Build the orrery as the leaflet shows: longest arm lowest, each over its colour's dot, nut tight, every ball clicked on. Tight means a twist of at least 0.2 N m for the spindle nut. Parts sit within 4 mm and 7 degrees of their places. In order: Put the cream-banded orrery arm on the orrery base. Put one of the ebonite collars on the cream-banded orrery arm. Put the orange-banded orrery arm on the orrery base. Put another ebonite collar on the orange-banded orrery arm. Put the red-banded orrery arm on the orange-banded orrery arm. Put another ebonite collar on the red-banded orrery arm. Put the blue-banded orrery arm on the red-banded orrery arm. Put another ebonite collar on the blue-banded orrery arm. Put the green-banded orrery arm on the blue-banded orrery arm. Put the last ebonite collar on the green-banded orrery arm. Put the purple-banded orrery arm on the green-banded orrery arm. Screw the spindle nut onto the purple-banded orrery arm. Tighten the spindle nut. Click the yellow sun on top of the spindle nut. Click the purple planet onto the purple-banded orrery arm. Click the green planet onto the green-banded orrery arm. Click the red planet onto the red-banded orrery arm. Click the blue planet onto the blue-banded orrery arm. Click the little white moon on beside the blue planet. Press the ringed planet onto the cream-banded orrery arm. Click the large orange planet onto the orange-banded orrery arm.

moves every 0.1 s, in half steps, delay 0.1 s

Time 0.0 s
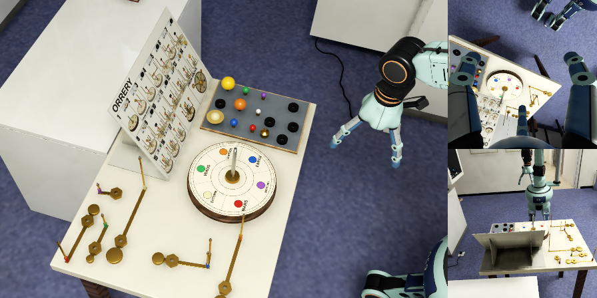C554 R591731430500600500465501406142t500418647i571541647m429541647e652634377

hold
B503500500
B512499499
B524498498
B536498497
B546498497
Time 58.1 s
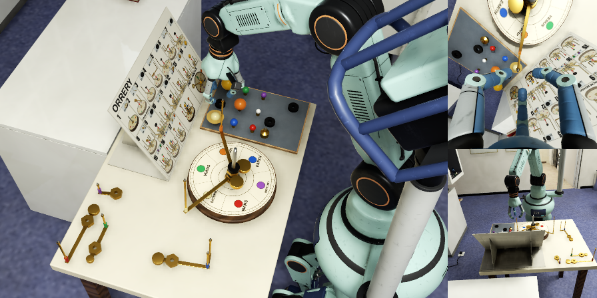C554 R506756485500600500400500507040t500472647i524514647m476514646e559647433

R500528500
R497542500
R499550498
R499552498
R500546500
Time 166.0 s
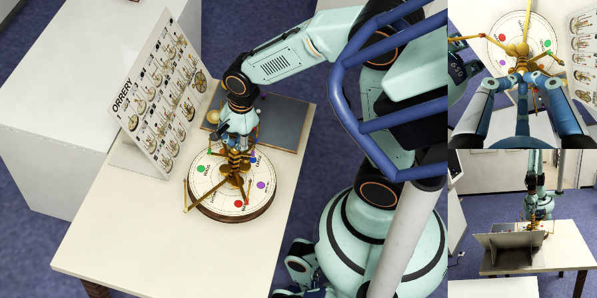C554 R517762448500600500475500597004t500490646i509504646m491506646e571638417

R502498499500608500500
R502498499500606500500
R502498499500608500500
R502498499500608500500
R502498499500608500500
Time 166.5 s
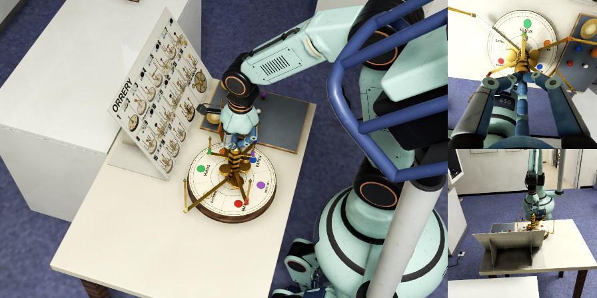C554 R517762448500600500568500573004t500490646i509505646m491505646e571638417

R502498499500608500500
R502498499500600500500t500510495i487496493m510491493
R502498499500568500500t500503499i495499498m504497498
R502498499500532500500t500499500i501501500m499501500
R502498499500506500500t500497500i503502500m497501500
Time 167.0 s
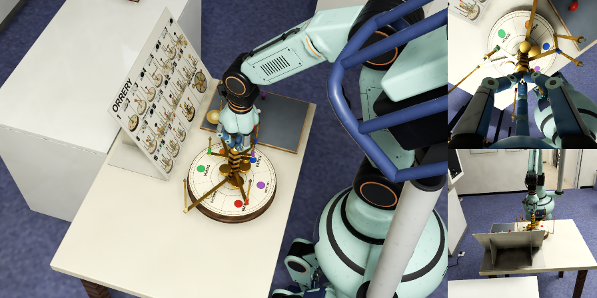C554 R517762448500600501600500493005t500489647i510505646m491506646e571638417

R500500500500486500500t500496499i503502499m496502499
R500502500500446500500m497501500
R500502500500410500500i501501500
R500500500500394500500i501501501
R500500500500390500500
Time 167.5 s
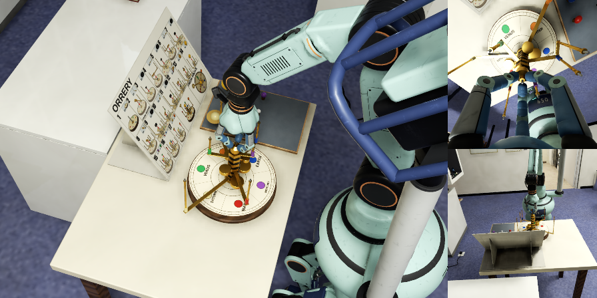C554 R517762448500600500597500526014t500485646i513507646m487507646e571638417

R500500500500390500500m499500500
R500500500500390500500
R500500500500392500500
R500500500500392500500
R500500500500392500500
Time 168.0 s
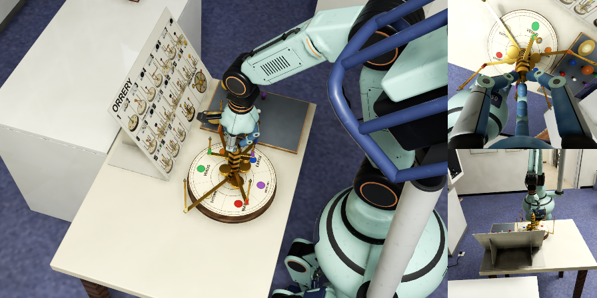C554 R517762448500600500528500596015t500485646i514508647m486507646e571638417

R500500500500390500500
R501500502500390500500
R501500502500390500500
R500500500500392500500
R499500498500392500500
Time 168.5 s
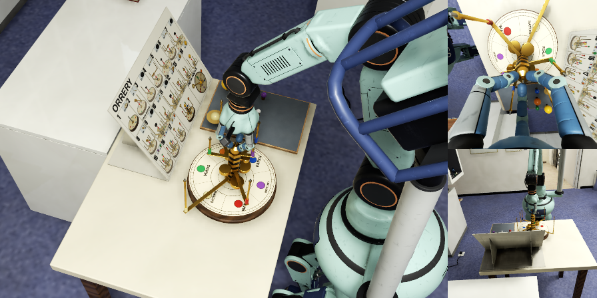C554 R517762448500600500432500574015t500485646i514508647m486507646e571638417

R498500501500390500500
R498500501501392502500
R500500500501392502500
R502500499502390499500
R500500500502390499500
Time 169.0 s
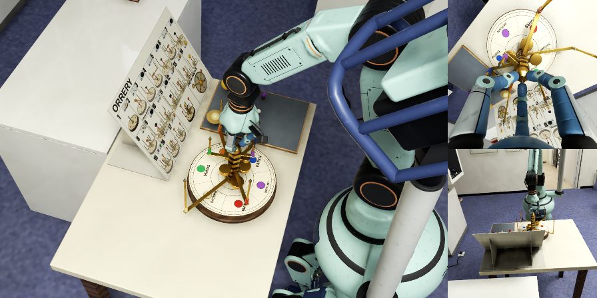C554 R517762448499600500402499481015t500485646i514508647m486507646e571638417

R500500500500392500500
R500500500500392500500
R500500500500390500500
R500500500500390500500
R500500500503390500500
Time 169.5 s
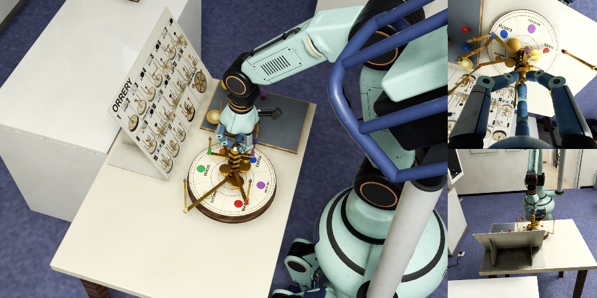C554 R517762448500600500466500406015t500485646i514508647m486507646e571638417

R500500500503390500500
R500500500500396500500t500504500i495497500m504498500
R500500500500426500500
R500500500500458500500t500504500i495497499m504498500
R500500500500482500500t500504500i495497499m504498500
